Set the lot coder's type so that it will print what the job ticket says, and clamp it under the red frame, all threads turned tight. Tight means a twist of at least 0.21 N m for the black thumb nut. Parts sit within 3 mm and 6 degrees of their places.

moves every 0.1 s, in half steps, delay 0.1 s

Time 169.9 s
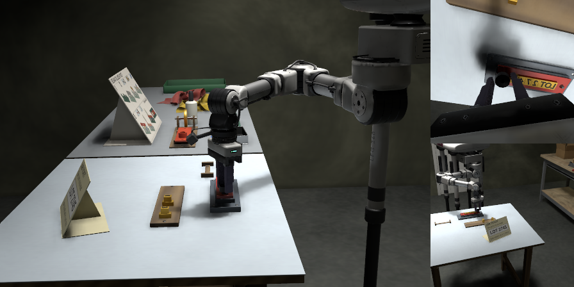C514 R500618576500600500440500580036e559554643

R500500500500378500500
R500500500500378500500e500508500
R500500500500378500500
R500500500500380500500
R501500502500380500500
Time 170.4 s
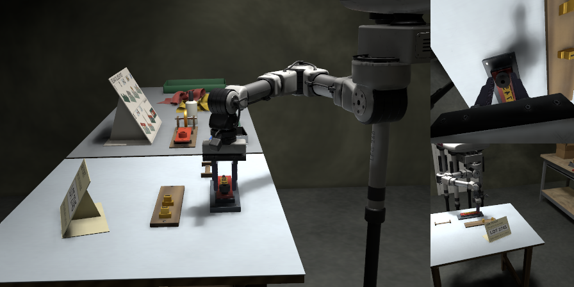C514 R500618576500600499402500482036e560555644

R500500500500378500500
R498500501500378500500e500504500
R500500500503378500500
R500500500503384500500
R500500500500406500500
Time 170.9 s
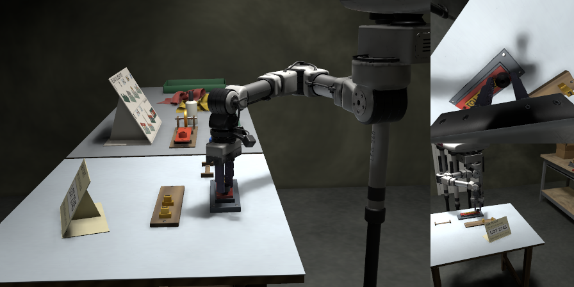C514 R500618576500600500471500404036e560555643

R500500500500434500464
R500500500500464500500
hold
hold
hold
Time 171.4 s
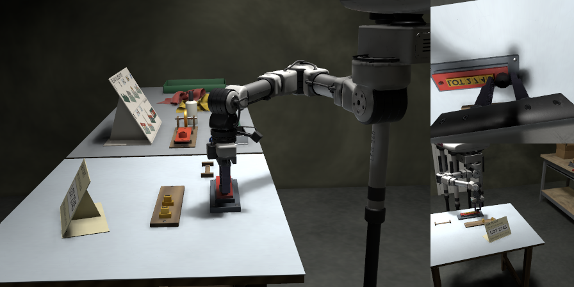C514 R500618576500600499512499401028e560555643

hold
R500500500500504500500
R500500500500522500500e500506500
R500500500500546500500
R500500500500580500500
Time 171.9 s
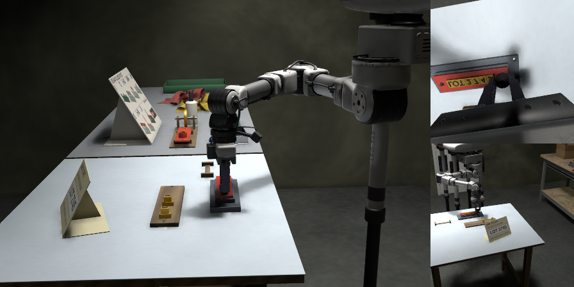C514 R500618576500600499501499400027e560555643

R500500500500606500500
R500500500500618500500e501500502
R500500500498620501500
R501500502498622501500
R501500502498622501500e504500502
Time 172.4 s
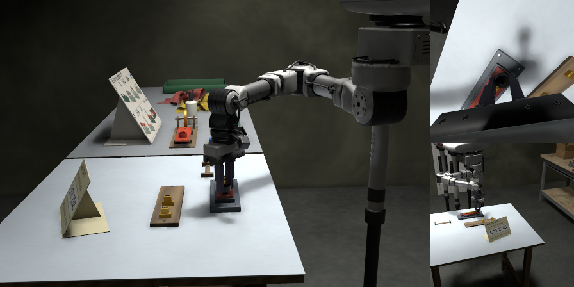C514 R500618575500600500418500443027e559555643

R501500502498622501500
R501500502498622501500
R501500502498622501500
R501500502498622501500e503506500
R503500500498622501500
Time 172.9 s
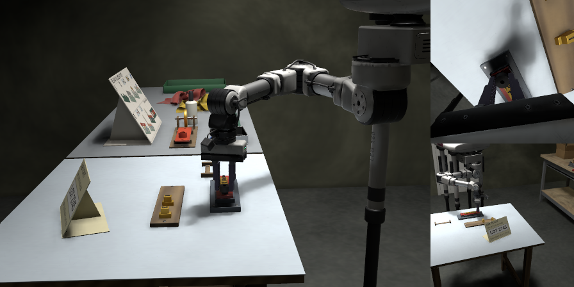C514 R500618575500600500412500547027e559555643

R503500500500622500500
R503500500500620500500
R503500500500620500500
R503500500498622501500
R503500500498622501500e503502500
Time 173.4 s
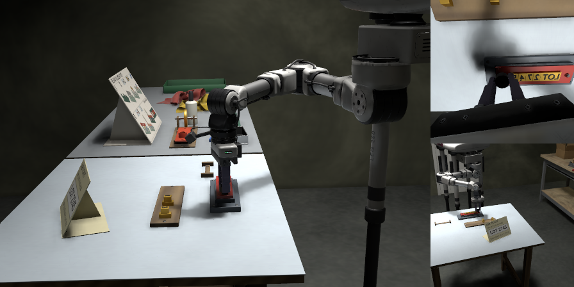C514 R500618576500600500502500600027e559554643

R502500499498622501500
R502500499498622501500
R502500499498622501500
R502500499498620501500e505504504
R502500499498620501500
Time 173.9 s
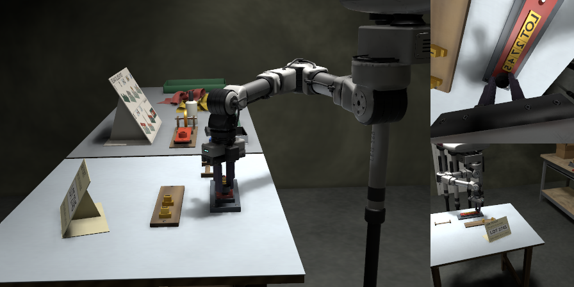C514 R500618576501600500590499543027e559553643

R502500499498618501500
R502500499498596501500
R500500500500566503500
R499500498500534503500
hold
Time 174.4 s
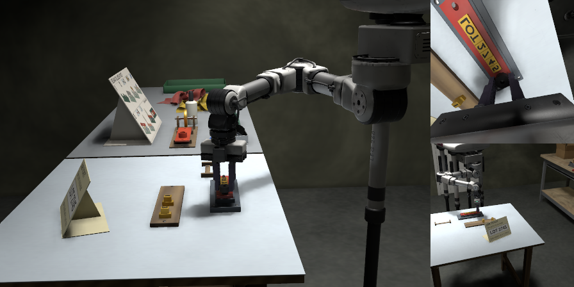C514 R500618576501600500593499463027e559553643

R499500498500502503500
hold
hold
R499500498500500503510
R499500498500500503509
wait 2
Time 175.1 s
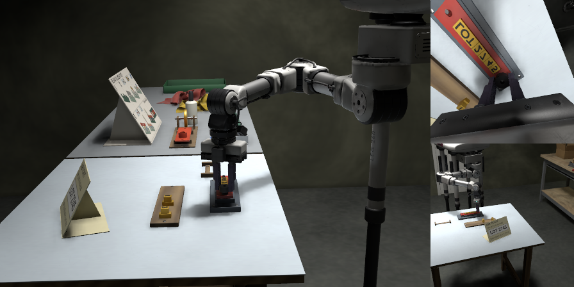C514 R500618576501600500592499461027e559553643

hold
R500500500
R501500502500488500500
R500500500500468500500
R500500500500438500500e500508500
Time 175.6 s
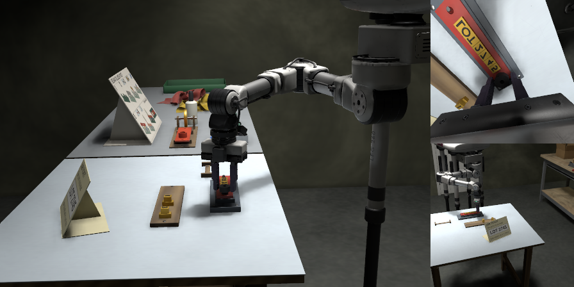C514 R500618576500600500596500470036e559553643

R500500500500408500500
R500500500502388499500
R500500500503382500500
R500500500500380500500
R500500500500380500500e504506502
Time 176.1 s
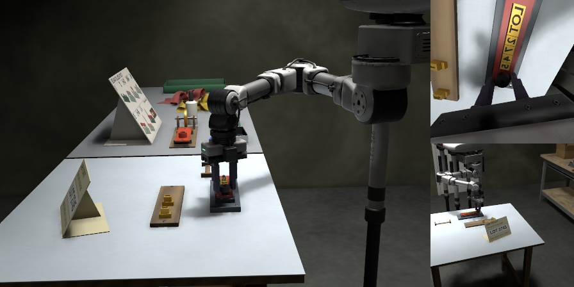C514 R500618576500600500579500562036e559553643

R500500500500380500500
R502500499500380500500
R500498500500382500500
R500500500500382500500
R500500500500380500500
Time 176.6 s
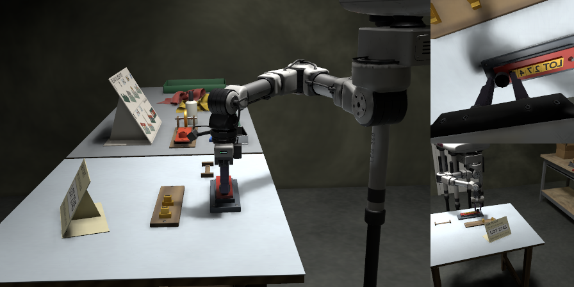C514 R500618576500600499483501599036e560554643

R500500500501380502500
R500500500501380502500
R500500500502380499500e498508501
R500500500502380499500
R500500500500380500500
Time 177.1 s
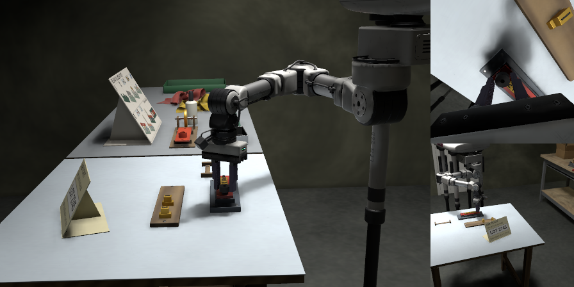C514 R500618576500600500405500530036e559555643

R500502500500380500500
R500500500500382500500
R500500500500382500500
R501500502502380499500e501504502
R500500500502394499500
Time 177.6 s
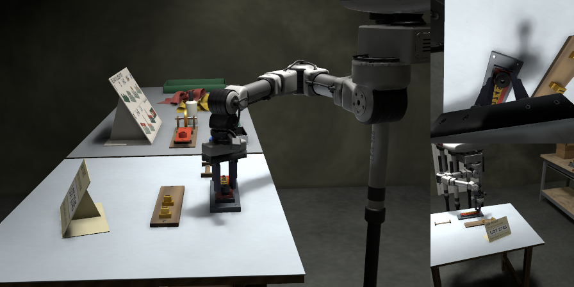C514 R500618576500600499428500430036e560555644

R499500498500422500500
R498498501500452500464
R501500502500478500500
R500500500
hold
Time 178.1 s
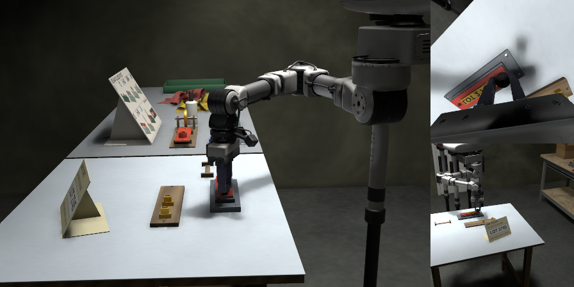C514 R500618576500600499462499408027e560555643

hold
hold
R501500502500512500500
R501500502500532500500
R501500502500562500500
R501500502500594500500e500504500
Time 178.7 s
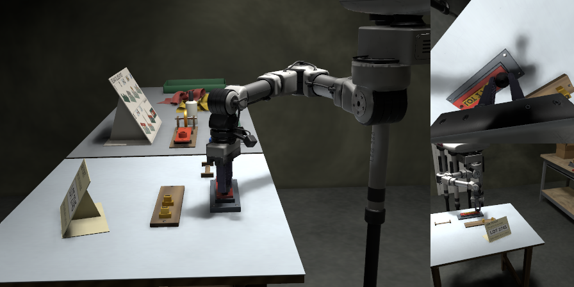C514 R500618576500600499448500415027e560555643

R501500502500612500500
R501500502500620500500
R501500502500622500500
R501500502498622501500
R503500500498620501500
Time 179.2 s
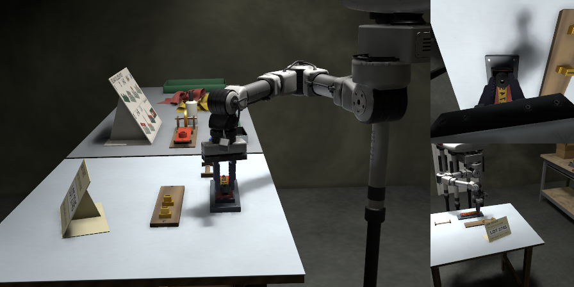C514 R500618575500600500400500499027e559555643

R503500500500620500500
R503500500500622500500e500502500
R503500500498622501500
R503500500498622501500
R502500499498622501500
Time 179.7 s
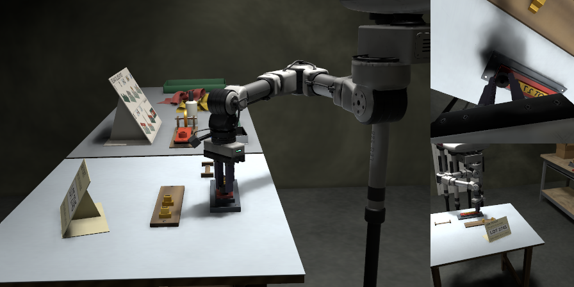C514 R500618576500600500453500588027e559554643

R502500499500620500500e497504500
R502500499498620501500
R502500499498622501500
R502500499498622501500
R502500499498620501500
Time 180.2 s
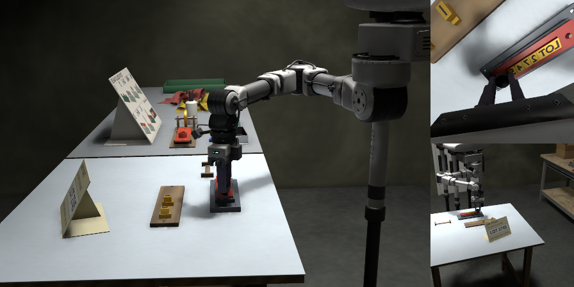C514 R500618576500600500556499583027e559554643

R502500499498620501500
R500500500498608501500
R500500500498582501500
R500500500498552501500
hold
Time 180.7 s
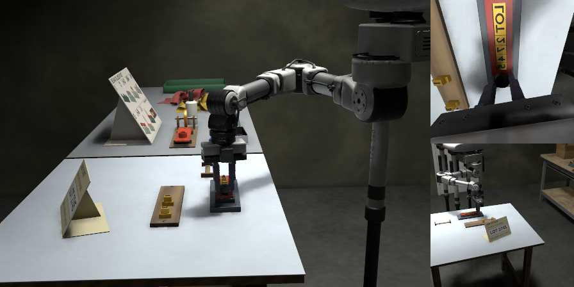C514 R500618576501600500599499510027e559554643

R500500500500510503500
hold
hold
R500500500498504501519
hold
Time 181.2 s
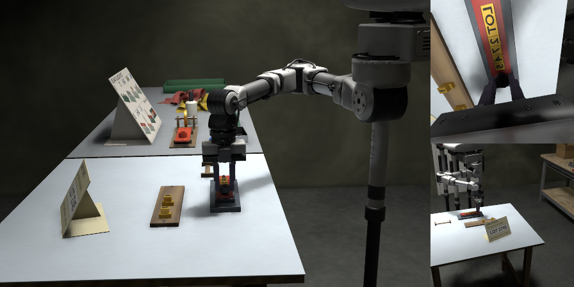C514 R500618576501600500600499504027e559554643

hold
hold
hold
hold
R500498500
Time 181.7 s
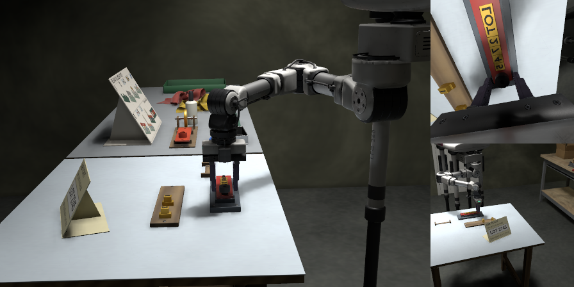C514 R500618576500600499600500503046e559554643

R500490500
R502478499
R502452499
R499428498
R499414498
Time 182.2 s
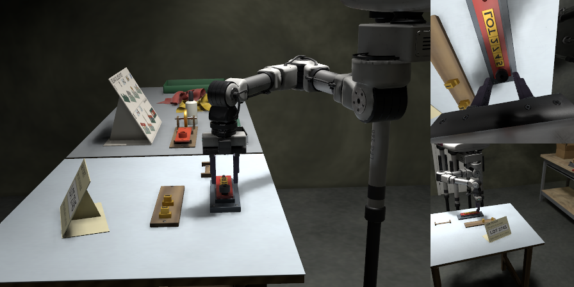C514 R500609576500600499600500503046e560549643

R500412500
R500412500
R500418500
R500440497e498476494
R500464500
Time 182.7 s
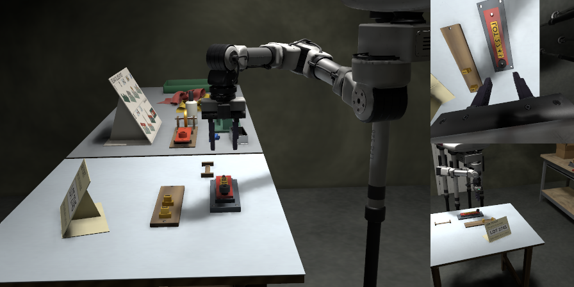C514 R500588576500600500600500503046e561538642

hold
R500496500
hold
hold
hold
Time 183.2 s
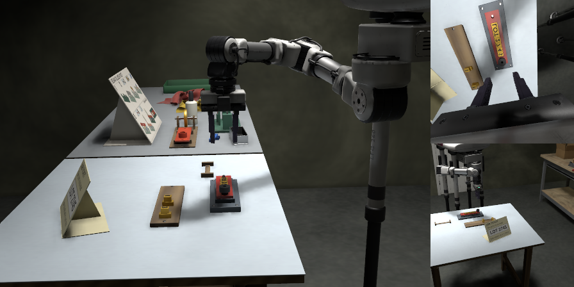C514 R500586575500600499600500503046e560538642

hold
hold
hold
hold
hold
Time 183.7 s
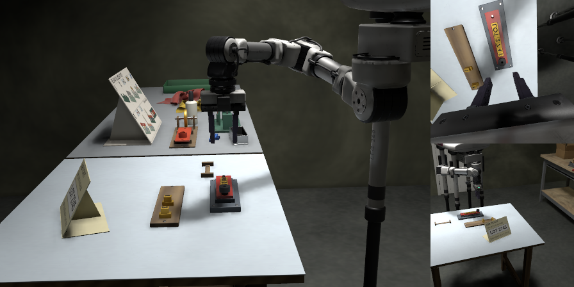C514 R500586575500600500600500503046e560538642

hold
hold
hold
hold
hold
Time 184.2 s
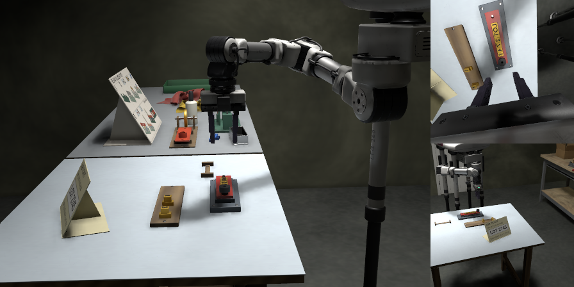C514 R500586575500600500600500503046e560538642

done
